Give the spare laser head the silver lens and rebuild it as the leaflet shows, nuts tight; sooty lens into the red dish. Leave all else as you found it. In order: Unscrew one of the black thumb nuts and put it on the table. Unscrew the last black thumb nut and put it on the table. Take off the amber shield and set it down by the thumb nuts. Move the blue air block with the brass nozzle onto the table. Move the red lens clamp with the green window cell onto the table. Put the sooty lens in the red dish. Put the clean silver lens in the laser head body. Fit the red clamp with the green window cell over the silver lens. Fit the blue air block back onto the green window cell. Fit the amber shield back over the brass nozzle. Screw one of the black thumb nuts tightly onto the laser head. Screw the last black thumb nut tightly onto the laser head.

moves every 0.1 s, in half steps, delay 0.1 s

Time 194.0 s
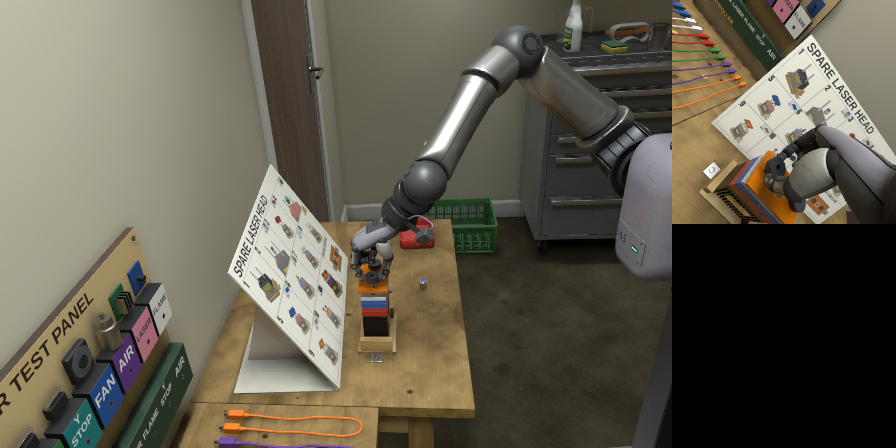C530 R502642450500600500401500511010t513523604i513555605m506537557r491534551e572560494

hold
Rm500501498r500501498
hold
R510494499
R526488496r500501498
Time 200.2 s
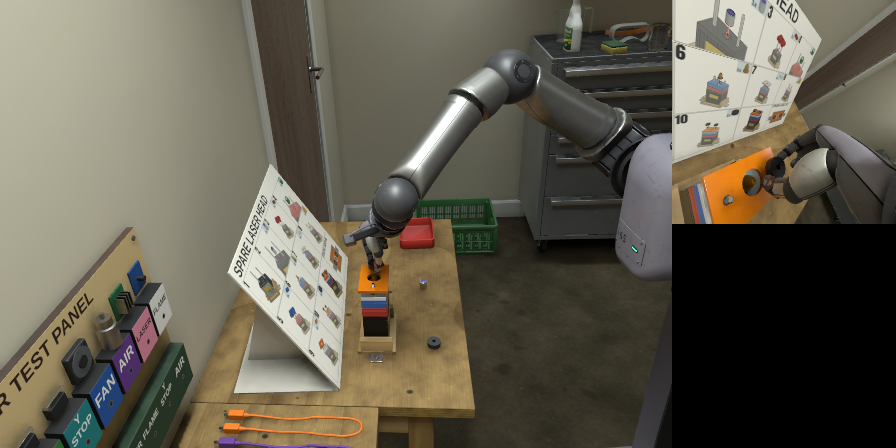C530 R503645465500600501469500595013t513521604i513557605m506536562r491534555e566567481

Rt500503500i500501500
Rt500502500i500495499
Rt500507498i501489497m500500498r500500499
Rt501512497i502484496m500500497r500500497
Rt501513496
R501498499500484500500t501513496i502485496m500500497
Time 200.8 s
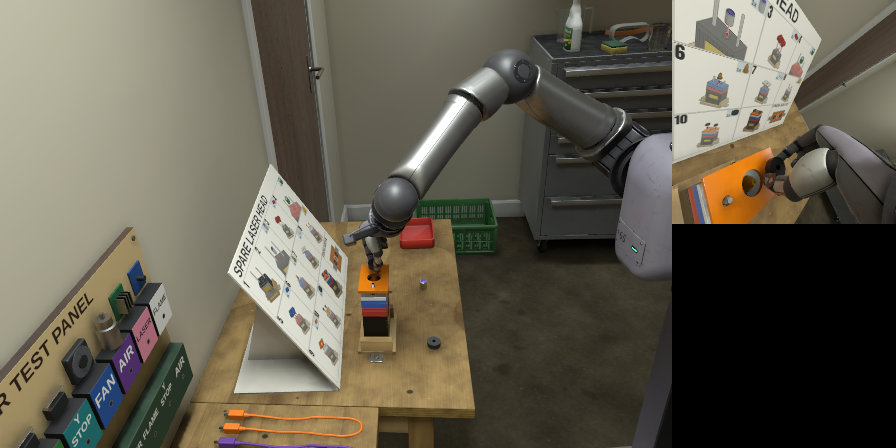C530 R503645465500600501469500595010t513523604i512555605m506536560r491534553e566567481

R501498499500452500500r500500498
R501498499499424501500m500500497r500500498e523470549
R501498499499408501500r500500498
R501500499500404500500
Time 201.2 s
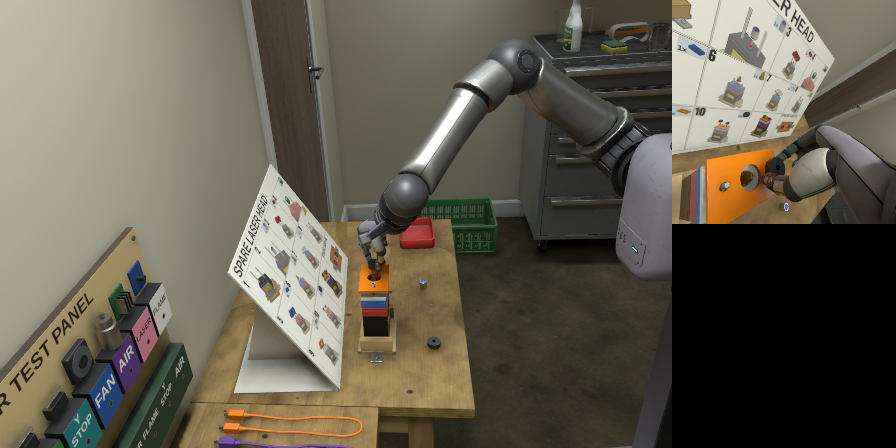C530 R503645465500600500444500583010t513523604i512555605m506536557r491534551e568564485

R501500499500402500500m500500497r500501498e526482576
R501498499500402500500
R501498499499402499500
R501498499500420500500m500501499r500501498
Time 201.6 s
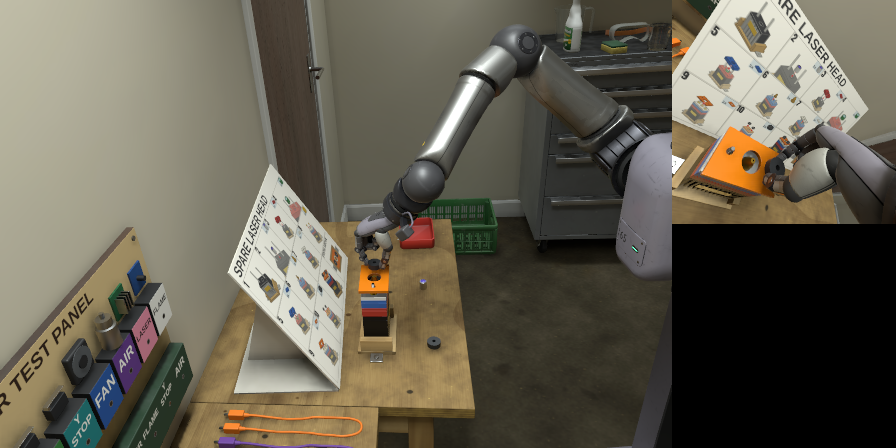C530 R503645465500600500408500539010t514523604i513554605m506536554r491535549e572561497

R501498499500450500500
hold
hold
hold
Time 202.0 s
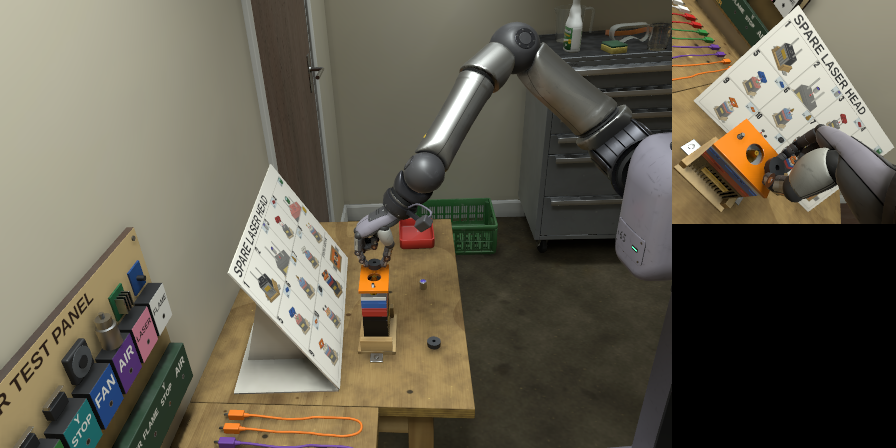C530 R503645465500600500401500511010t514523604i513554605m506537553r491536547e575561505

hold
Rt499511497i502490497
Rt500504499i501497499
Rt500499500i500501500
Rt500498500i500502500
Rt500497500i500503500
Rt500496500i500504500
Rt499493500i500507500m500499504r500499504
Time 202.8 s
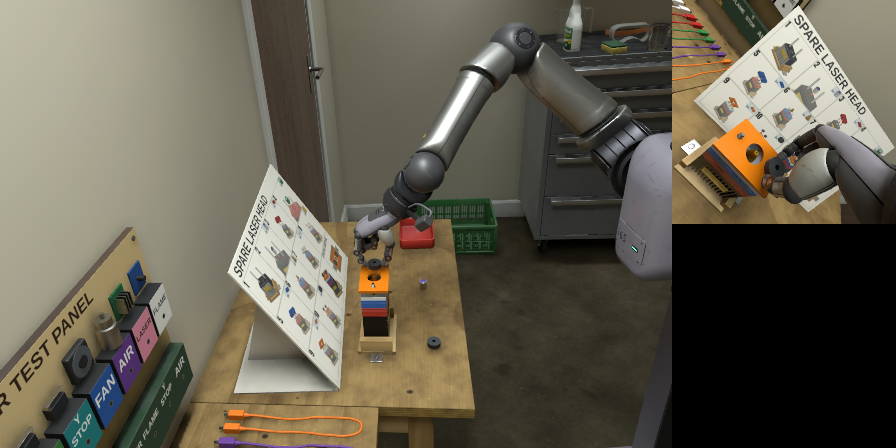C530 R503645465500600500401500511015t514520604i513557605m506537553r491536547e575561506

Rt499496500m500499506
Rm499499506r500499504
Rm499500505r500499505
R503500497
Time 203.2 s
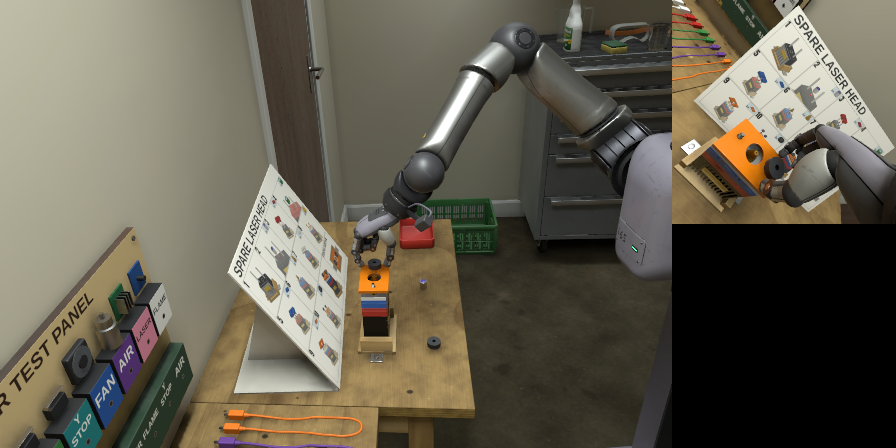C530 R503645465500600500401500511022t513515604i513564605m505536559r491535551e575561506

R507500496m500501502
R514500495r500500502
R522498486e506496500
R530498473
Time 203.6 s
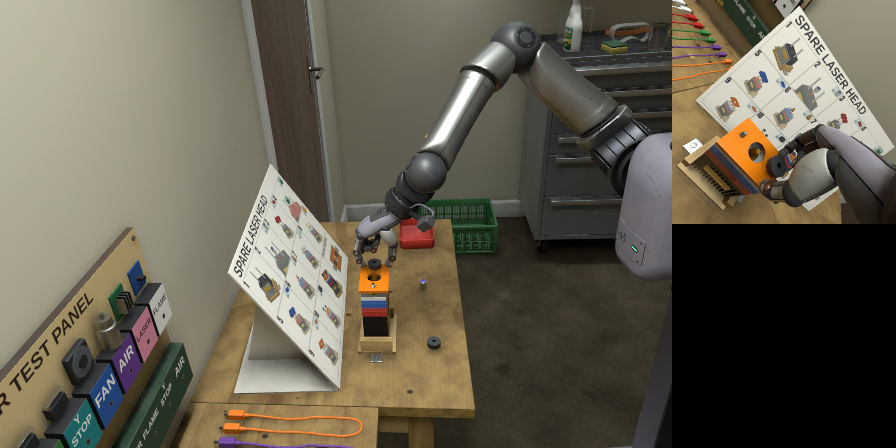C530 R504645465500600500401500511023t513515604i513564605m505537562r491534555e575561506

R536498471
R542500475
R543498497i500494499
R539498519500500500500i500492499
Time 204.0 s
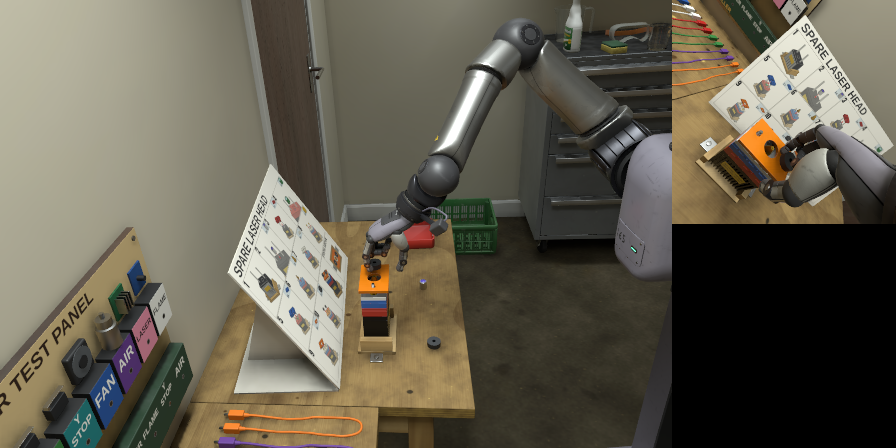C530 R510645460500600500401500511025t513515604i513569606m505537562r491534556e576560504

R522498539i500492499
R500500551i499494499
R479500546i498499500
R464502529i498503501
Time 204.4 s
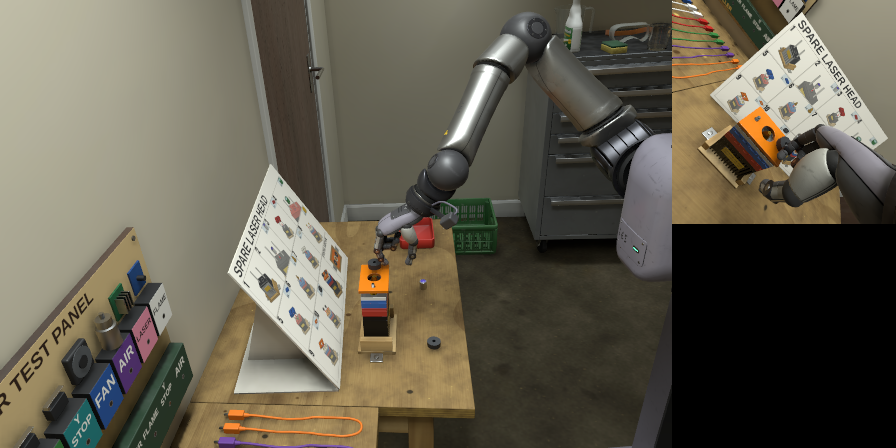C530 R513645466500600500401500511019t513515604i514557604m505537562r491534556e580558508

R460502503i498506501
R466502480i498508501
R481500461i499509501e479508476
R500500449i500507501
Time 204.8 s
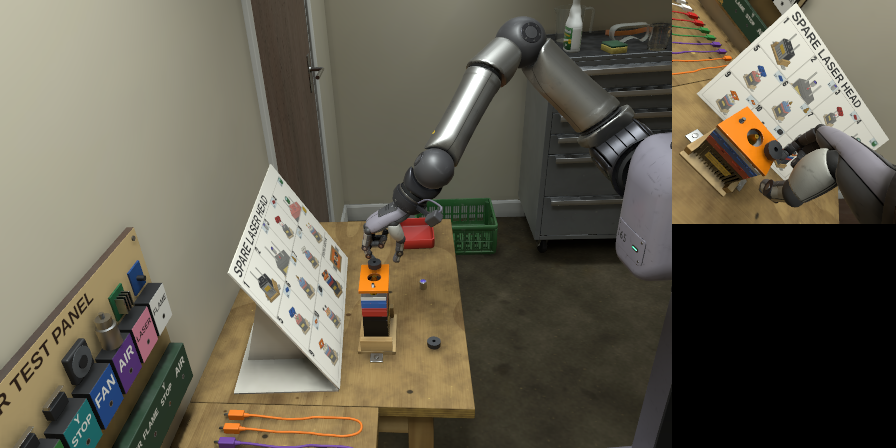C530 R507645468500600500401500512021t513515604i512562605m505537562r491534556e578560508

R522498453
R537498467
R543498494i502493500
R537498518i501490500
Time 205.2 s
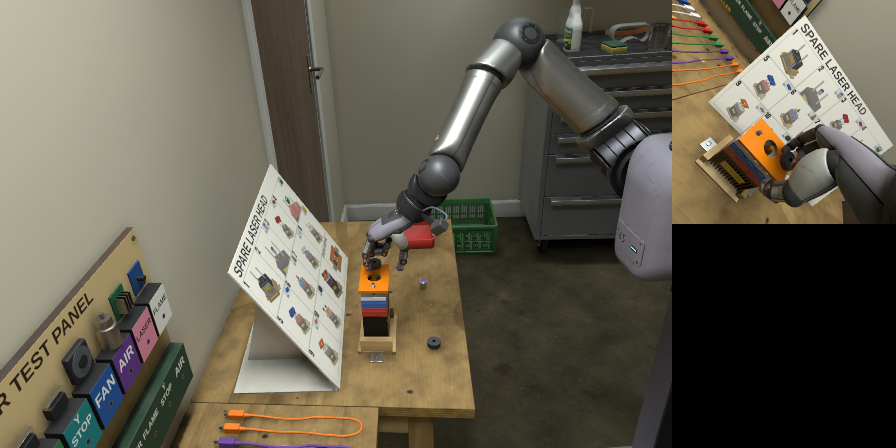C530 R510645461500600500401500511027t513516604i512573606m505537562r491534556e576559504

R521498538i500489500
R503500551i499490499
R480500550i498495499
R463502533i498501500
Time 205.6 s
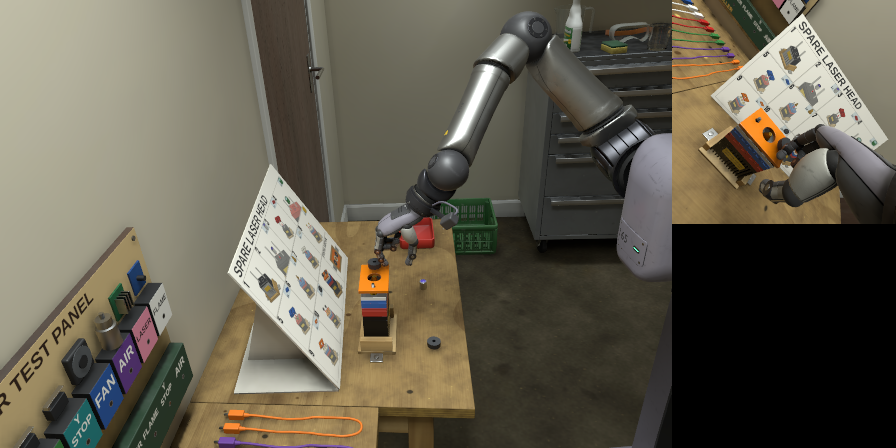C530 R513644466500600500401500511019t513515604i514557605m505537562r491534556e580558508

R459502505i498505500
R464500478i498506500e478514485
R484498458i499507501
R503498449i500504501
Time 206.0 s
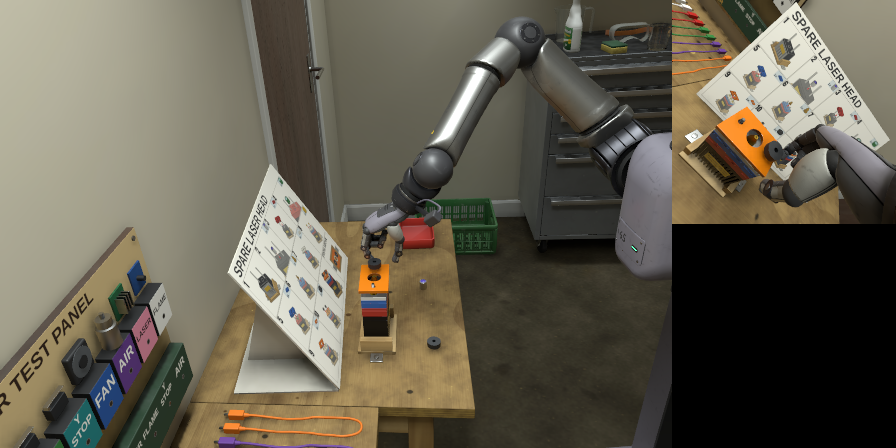C530 R507645467500600500401500512021t513515604i512562605m505537562r491534556e578560508

R524498455i500501500
R539498468i501496500
R543498494i502493500
R539498516i502489500
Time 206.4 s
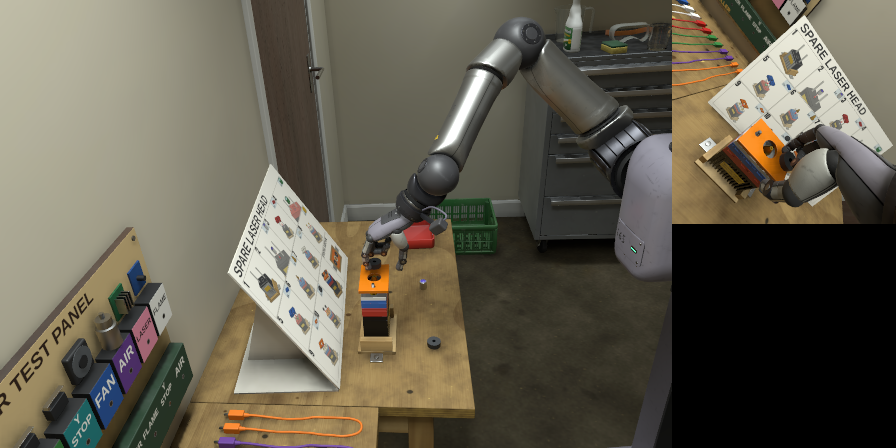C530 R509645461500600500401500511027t513515604i512572605m505537562r491534556e577559504

R523498538i500488499
R503500551i499490499
R482500549i498496499
R463502531i498502500e489516518
